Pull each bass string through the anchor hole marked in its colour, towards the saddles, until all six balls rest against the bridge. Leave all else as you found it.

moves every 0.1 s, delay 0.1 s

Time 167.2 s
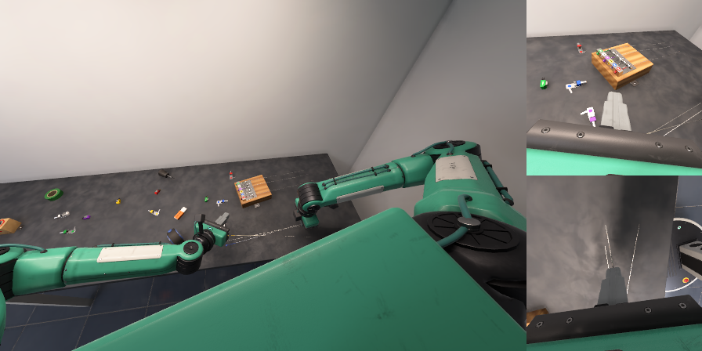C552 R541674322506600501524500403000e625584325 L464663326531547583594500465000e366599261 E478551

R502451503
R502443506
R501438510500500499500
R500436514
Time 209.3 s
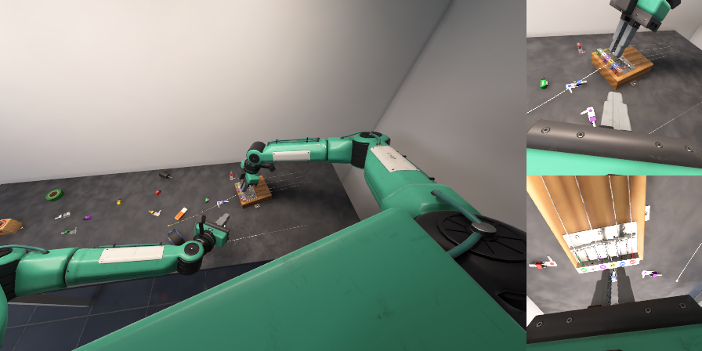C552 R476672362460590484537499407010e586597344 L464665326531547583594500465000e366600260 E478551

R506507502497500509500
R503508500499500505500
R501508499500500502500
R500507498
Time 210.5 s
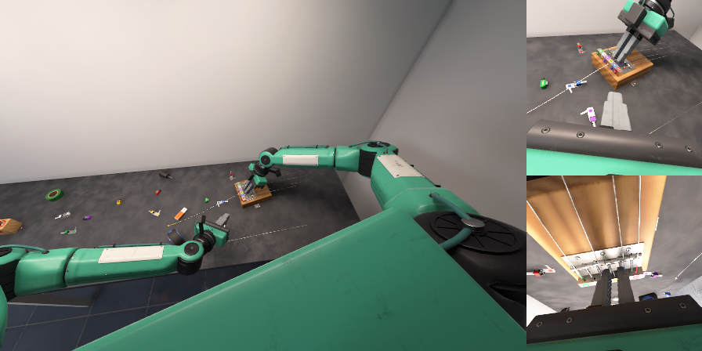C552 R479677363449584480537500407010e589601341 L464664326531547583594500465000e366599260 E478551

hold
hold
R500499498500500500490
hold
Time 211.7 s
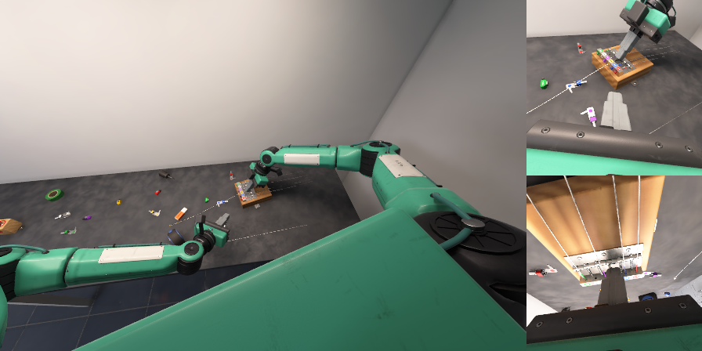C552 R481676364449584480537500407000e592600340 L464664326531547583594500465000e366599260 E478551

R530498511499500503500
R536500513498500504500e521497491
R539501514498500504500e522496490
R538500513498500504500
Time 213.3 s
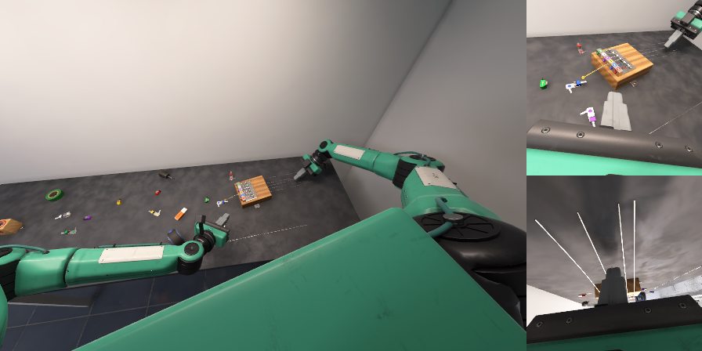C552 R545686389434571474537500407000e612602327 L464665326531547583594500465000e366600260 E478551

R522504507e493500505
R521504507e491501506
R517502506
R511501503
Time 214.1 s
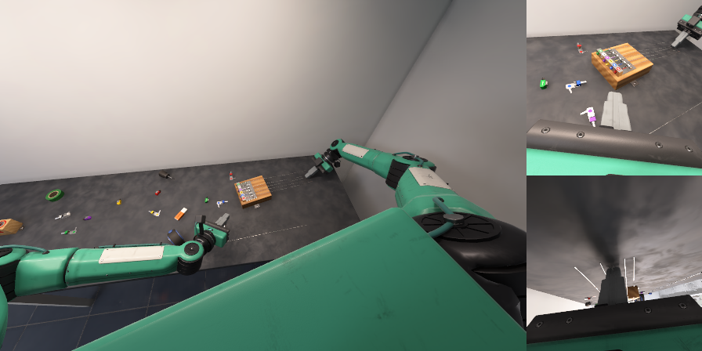C552 R557689394434571474537500407000e609603329 L464665326531547583594500465000e366600260 E478551

hold
hold
hold
hold
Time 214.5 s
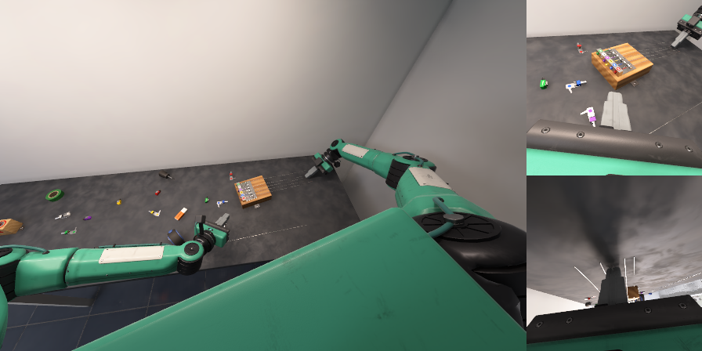C552 R557689394434571474537500407000e609603329 L464665326531547583594500465000e366600260 E478551

hold
hold
hold
hold
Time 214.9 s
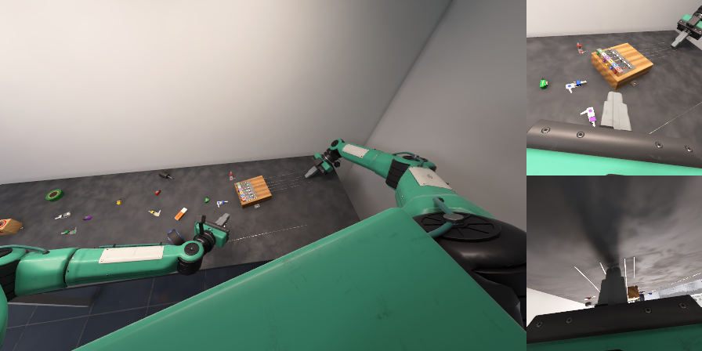C552 R557689394434571474537500407000e609603329 L464665326531547583594500465000e366600260 E478551

hold
hold
hold
hold
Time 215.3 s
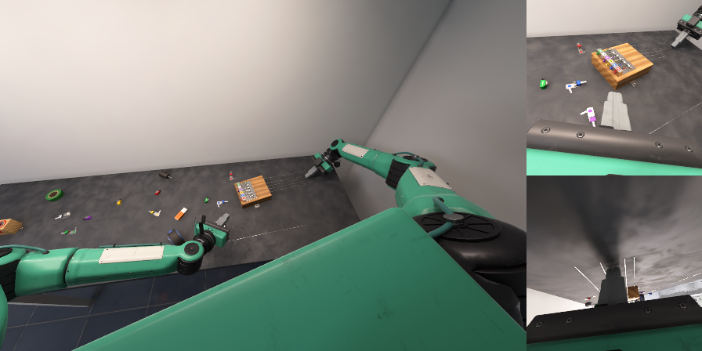C552 R557689394434571474537500407000e609603329 L464665326531547583594500465000e366600260 E478551

hold
hold
R501498499
R502498500
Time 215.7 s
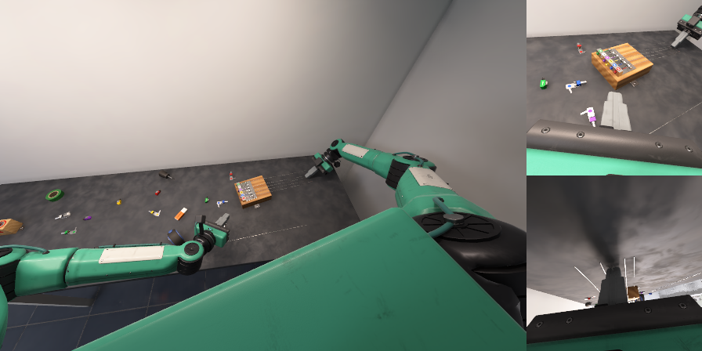C552 R557689394434571474537500407000e609603328 L464665326531547583594500465000e366600260 E478551

R503498500
R502499499
R501499499
hold
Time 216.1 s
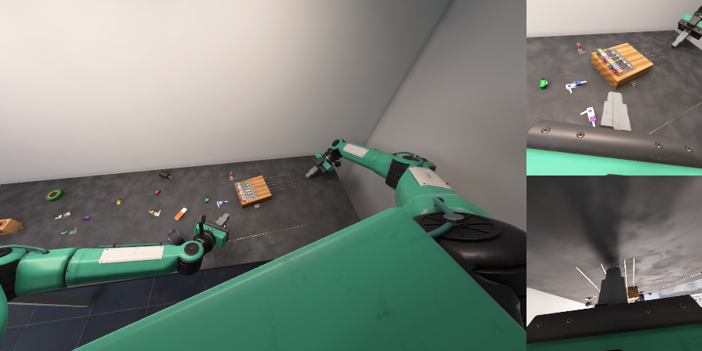C552 R558689395434571474537500407000e609604329 L464665326531547583594500465000e366600260 E478551

hold
R500498499500500500510
hold
hold
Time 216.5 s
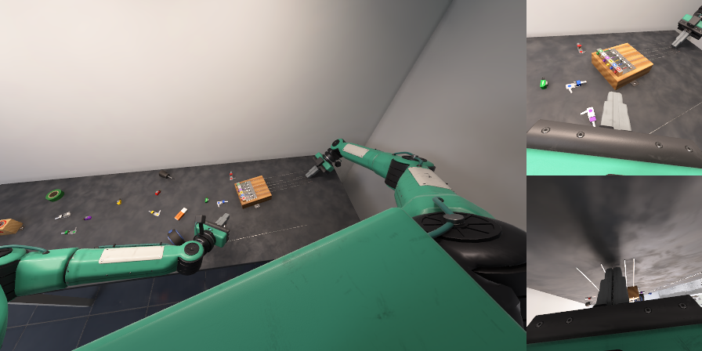C552 R559689395434570474537500407010e608604329 L464665326531547583594500465000e366600260 E478551

hold
R499498498
R498497495501501497500
R496495490502501495500
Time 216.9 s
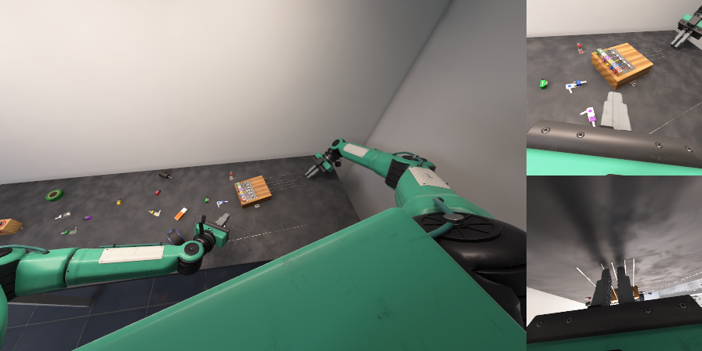C552 R558689394435572475536500407010e610603328 L464665326531547583594500465000e366600260 E478551

R493491482503502491504
R491488476504503487500
R489486472505503485497
R488487469506503485500
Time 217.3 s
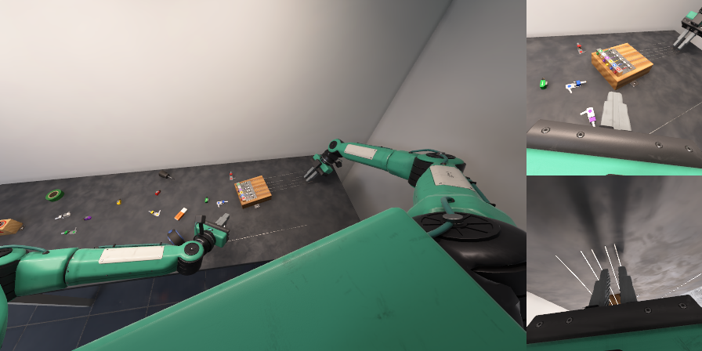C552 R554684385448584482533499405011e622593323 L464665326531547583594500465000e366600260 E478551

R486491466505503486500
R486495462504503486500
R485497459504503485500e506486500
R484498456504503485500
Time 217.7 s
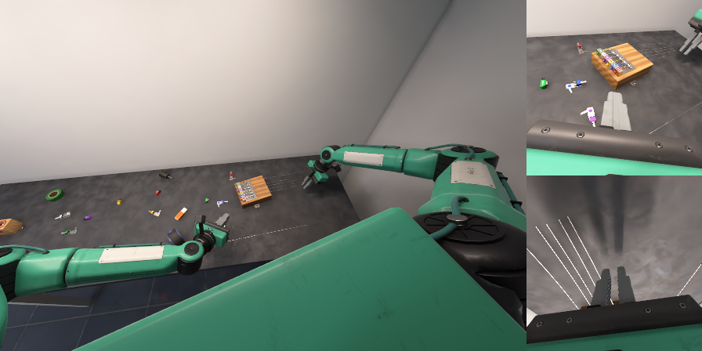C552 R548682369467594490528500404011e628585321 L464665326531547583594500465000e366600260 E478551

R483498454504503485500
R483499452503503484500
R483499453504504484500
R484499456504504485500
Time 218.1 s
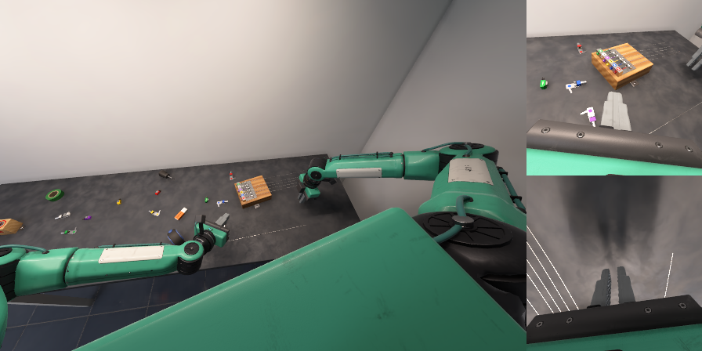C552 R541682348490599497523500403011e626586322 L464664326531547583594500465000e366599261 E478551

R484501458503503488500
R485504460502502490500
R486509462502501493500
R487513467
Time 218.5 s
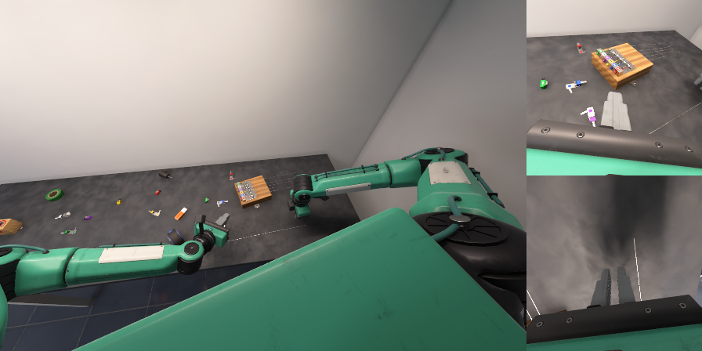C552 R535684331505600501520500402011e619595326 L464664326531547583594500465000e366599261 E478551

R491511476500500499500
R495507485
R497503492
hold
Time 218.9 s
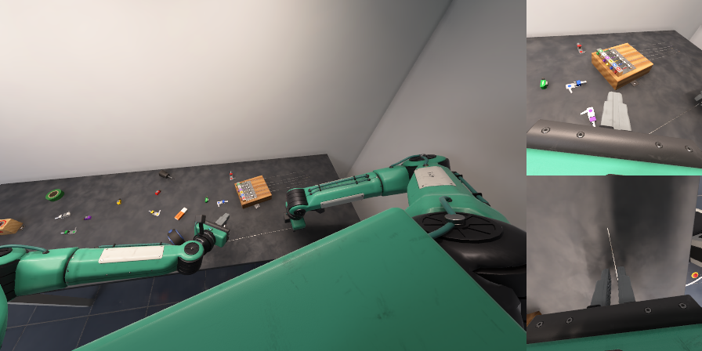C552 R532688324506600501520500402011e616600326 L464664326531547583594500465000e366600261 E478551

R500499499
hold
hold
hold
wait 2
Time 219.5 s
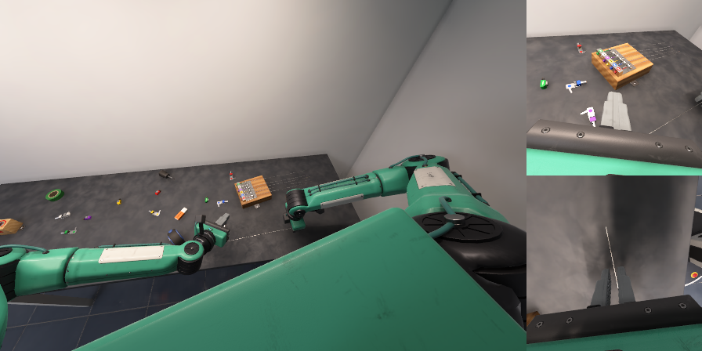C552 R532688324506600501520500402011e616600326 L464664326531547583594500465000e366600261 E478551

hold
R499502499
R498505498
R498507498
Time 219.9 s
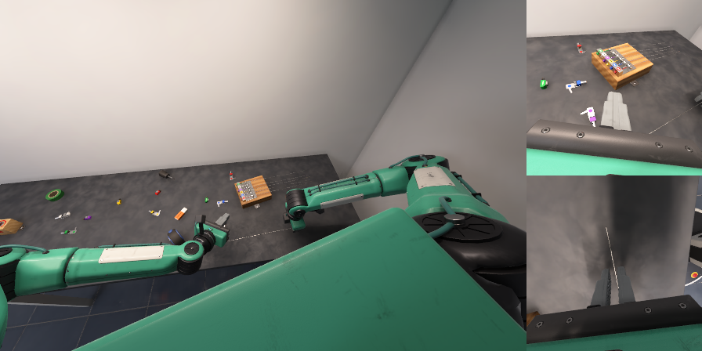C552 R532688324506600501520500402011e615600326 L464664326531547583594500465000e366600261 E478551

R499507499
R499506499
R499504499
hold
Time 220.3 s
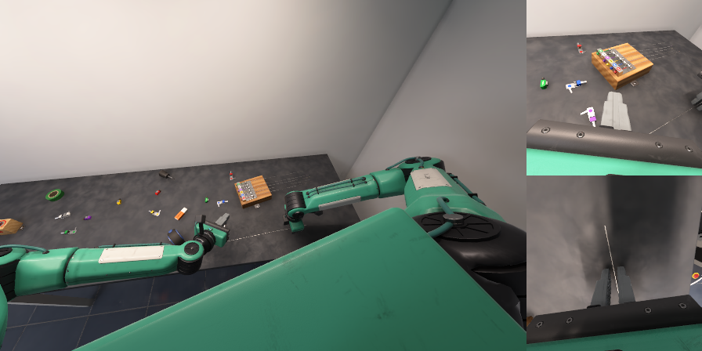C552 R532691324506600501520500402011e615602326 L464664326531547583594500465000e366600261 E478551

hold
hold
R499502498500500500489
hold
hold
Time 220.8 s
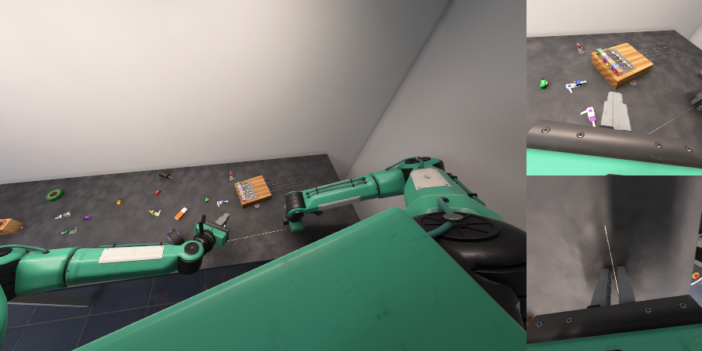C552 R531691324506600501520500402000e614602326 L464665327531547583594500465000e366600261 E478551

R500502499
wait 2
R500501499
R500499499
R499495499
R498490499
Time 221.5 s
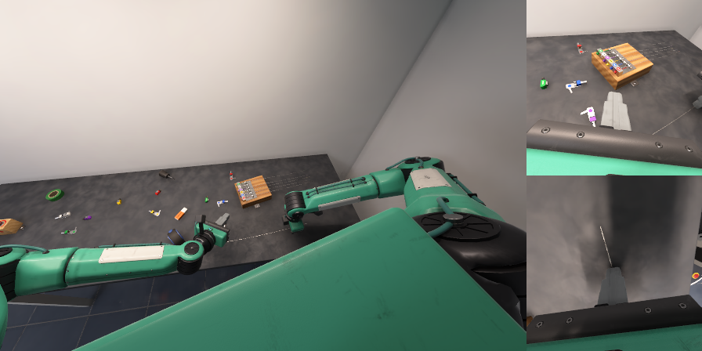C552 R532691323506600501520500402000e615601326 L464664326531547583594500465000e366599261 E478551

R497484501
R494478502
R493478502
R495483502e496493507
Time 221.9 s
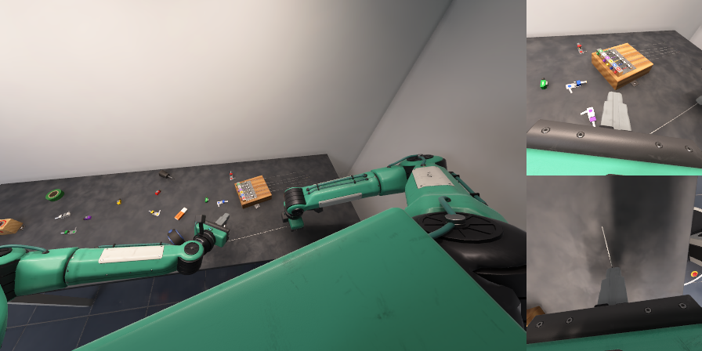C552 R530683324506600501520500402000e615599327 L464664326531547583594500465000e366599261 E478551

R497489501
hold
hold
hold
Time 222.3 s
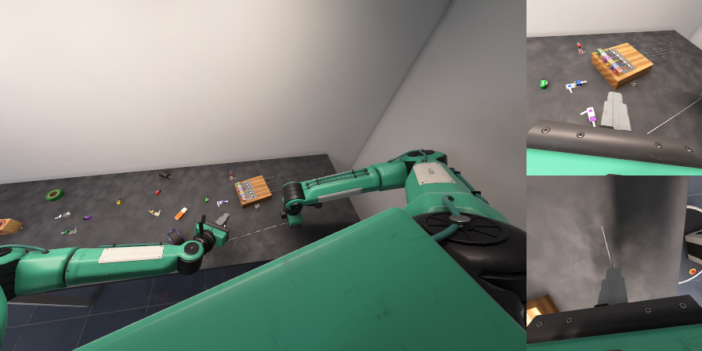C552 R529680325506600501520500402000e614598328 L464664326531547583594500465000e366599261 E478551

hold
R501493499
R502485500
R505473501
R507462503
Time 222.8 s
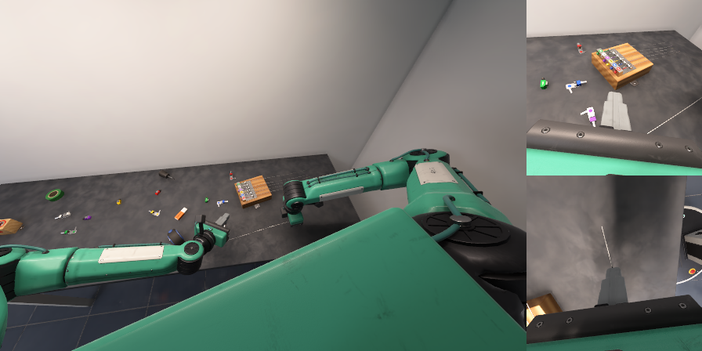C552 R529675325506600501520500402000e617594328 L464664326531547583594500465000e366599260 E478551

R509452506
R510444509500500499500
R509438514500499499500
R508436518500499498500
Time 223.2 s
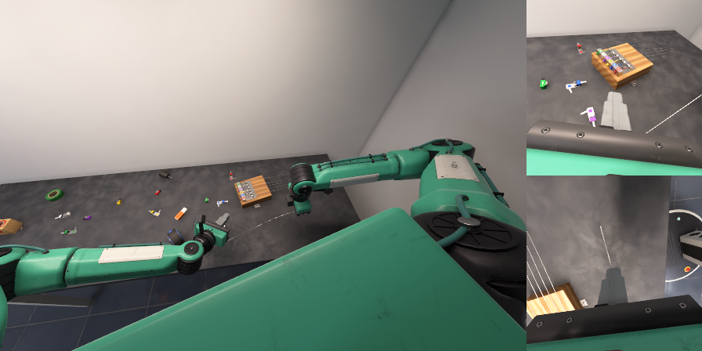C552 R534653329506600502520500402000e623583327 L464664326531547583594500465000e366599261 E478551

R507437523500499498500e504472504
R504440528500498498500e502475506
R501448532500498498500e496480509
R498457534500498498500
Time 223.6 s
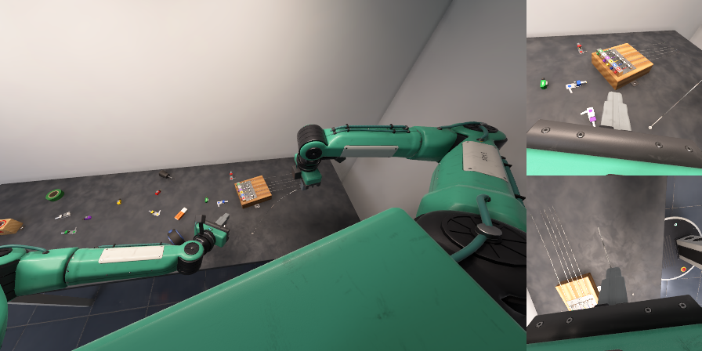C552 R536627340509600502523500403000e624572329 L464665326531547583594500465000e366600261 E478551

R495469537500497498500
R492481538500497498500
R488490538501497498500
R484496537501497498500
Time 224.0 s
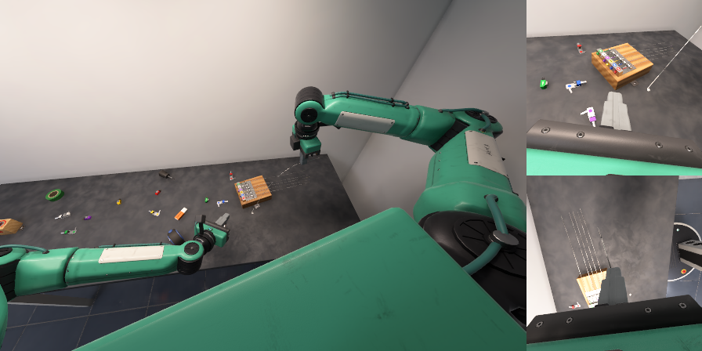C552 R534615357511599503527499404000e617570336 L464664326531547583594500465000e366600260 E478551

R479499534501497499500
R474500530501497499500
R469500524501497498500
R464499518501497498500e462500520
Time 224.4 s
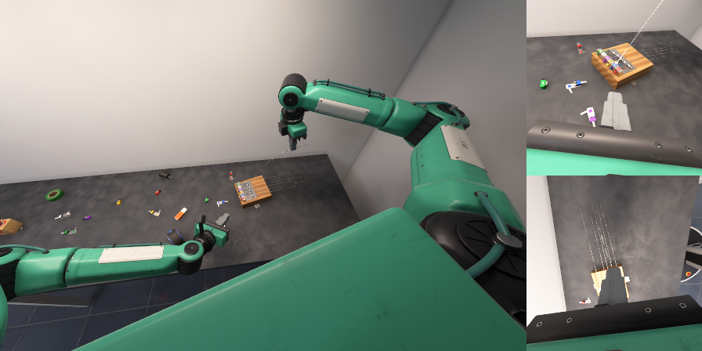C552 R524615372513599503531499405000e603571344 L464664326531547583594500465000e366600260 E478551

R460499512502497499500e461492519
R457499506502497500500e462488517
R455499499501498500500e460493515
R453499493500498500500
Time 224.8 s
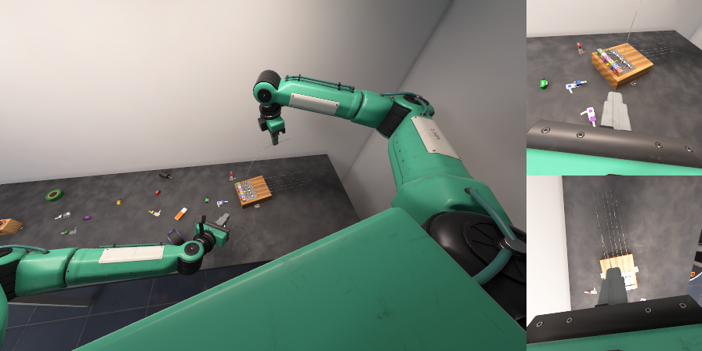C552 R506615377515599505535500406000e586568351 L464665326531547583594500465000e366600260 E478551

R451499487e454493512
R450499483501499500500e453487510
R449498481e452493507
R448498479e450500504
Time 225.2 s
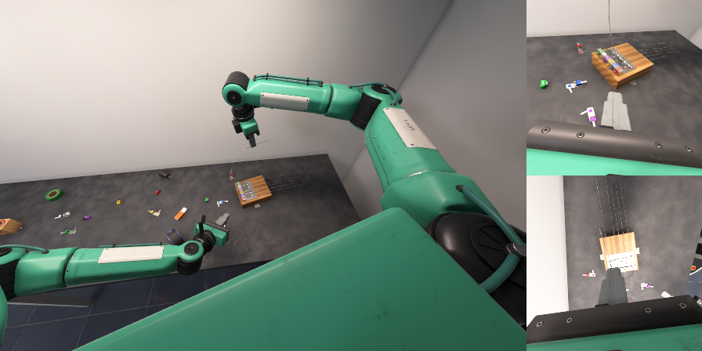C552 R485615371515599506537500407000e566565355 L464664326531547583594500465000e366599260 E478551

R448500478e450503501
R448499478e448503498
R449499479e449502495
R451500479e450500493
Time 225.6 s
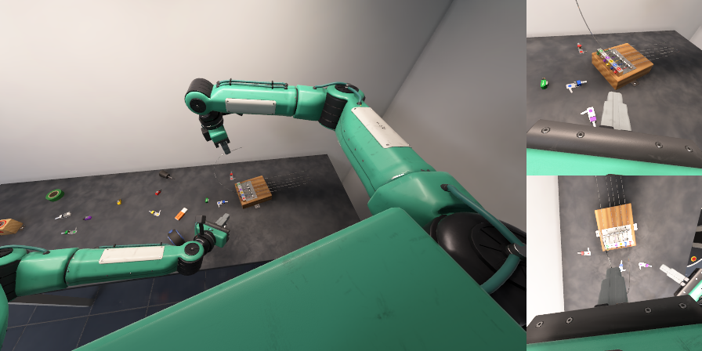C552 R461616362515599505537499407000e544566355 L465665326531547583594500465000e367600260 E478551

R454502480e453500491
R457503482
R461503484
R466505485
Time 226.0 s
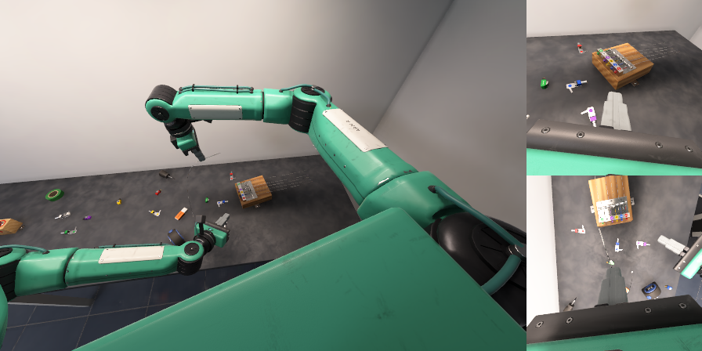C552 R441616354515599505537499407000e524566350 L465665326531547583594500465000e367600260 E478551

R471506487
R476506489
R482506492
R488505494
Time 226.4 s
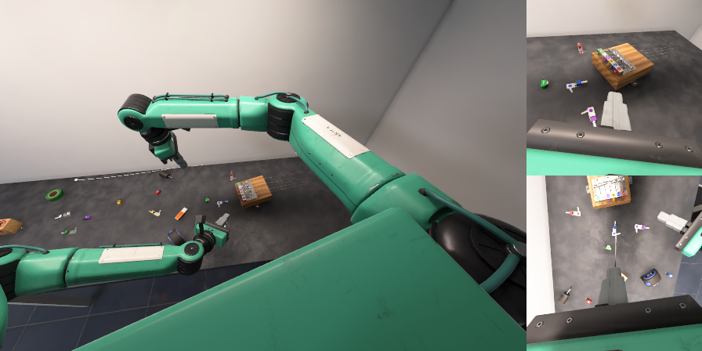C552 R428619349515599505537499407000e513567345 L465665326531547583594500465000e367600260 E478551

R495503497
hold
hold
hold
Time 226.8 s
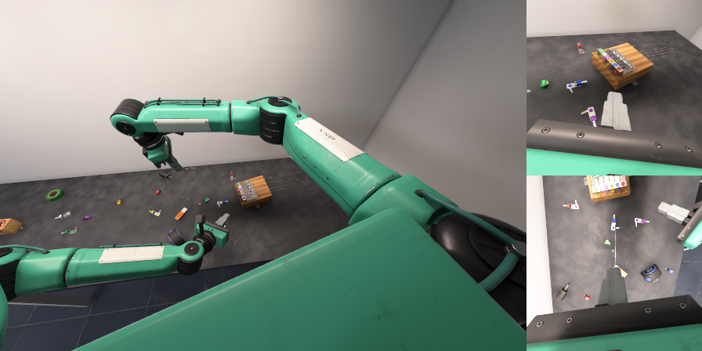C552 R426621348515599505537499407000e511568344 L465665326531547583594500465000e367600260 E478551

hold
hold
hold
R503499499
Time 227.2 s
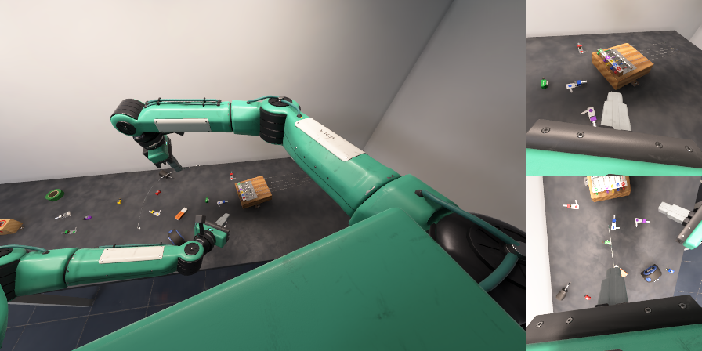C552 R426621348515599505537500407000e511568344 L465665326531547583594500465000e367600260 E478551

hold
hold
hold
hold
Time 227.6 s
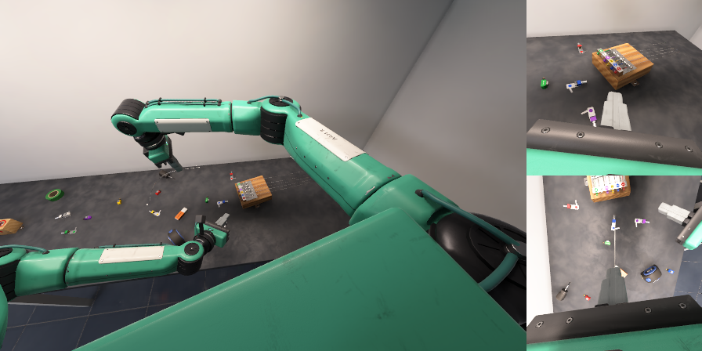C552 R426621348515599506537500407000e512568345 L465665326531547583594500465000e367600260 E478551

hold
hold
hold
hold
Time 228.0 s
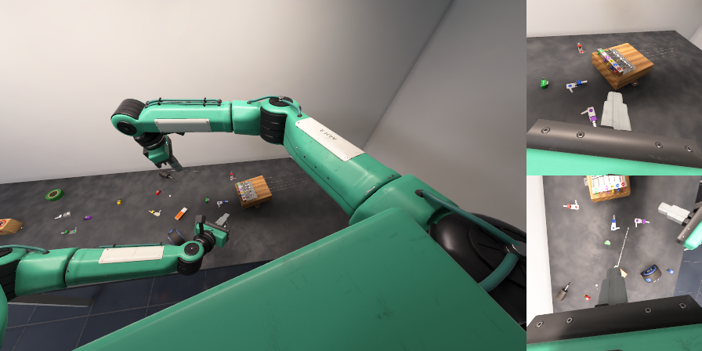C552 R426621348515599505537500407000e512568345 L465665326531547583594500465000e367600260 E478551

hold
hold
hold
hold
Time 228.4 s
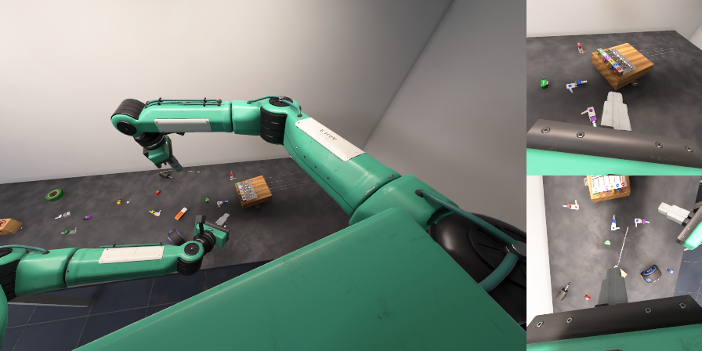C552 R426621348515599505537500407000e512568345 L465665326531547583594500465000e367600260 E478551

hold
hold
hold
hold
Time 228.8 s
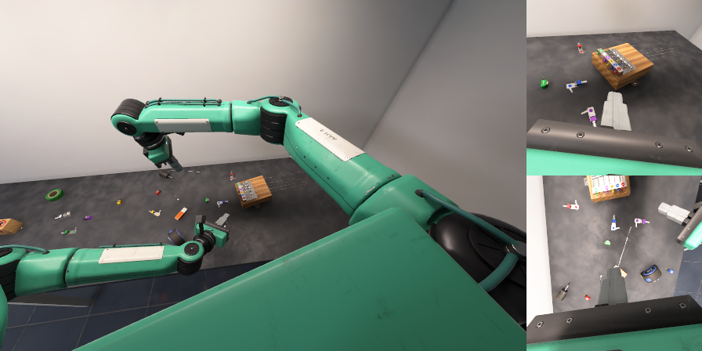C552 R426621348515599505537500407000e512568345 L465665326531547583594500465000e367600260 E478551

hold
hold
hold
hold
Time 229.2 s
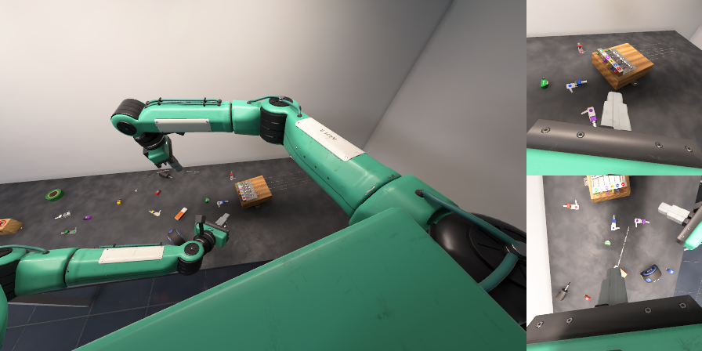C552 R426621348515599505537500407000e512568345 L465665326531547583594500465000e367600260 E478551

hold
hold
hold
hold
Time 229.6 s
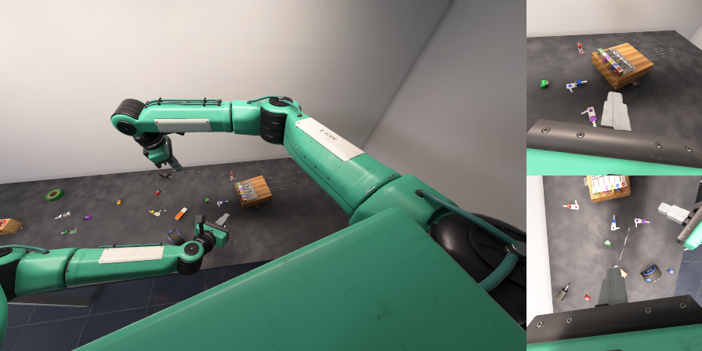C552 R426621348515599505537500407000e512568345 L465665326531547583594500465000e367600260 E478551

hold
hold
hold
hold
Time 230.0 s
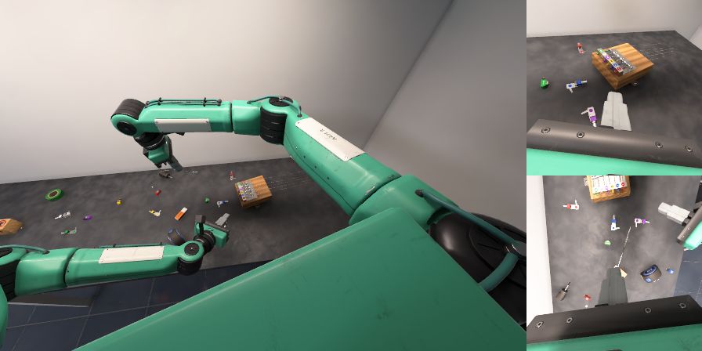C552 R426621348515599505537500407000e512568345 L465665326531547583594500465000e367600260 E478551

hold
hold
hold
hold
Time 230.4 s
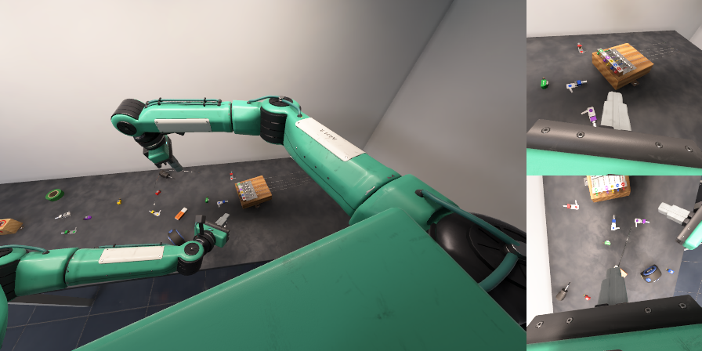C552 R426621348515599505537500407000e512568345 L465665326531547583594500465000e367600260 E478551

hold
hold
hold
hold
